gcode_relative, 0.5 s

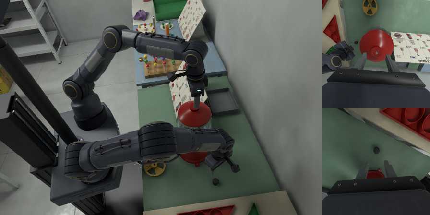R 561 -277 139, 0 0 -100, -94 -34 0, 46. L 531 -86 400, 0 -1 -100, 18 98 -1, 56. Base. Camera 299 -638 1050, 11 65 -75, 96 -27 -10

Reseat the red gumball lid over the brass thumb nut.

T2 G91 G1 X-0.8 Y0.0 Z-36.0
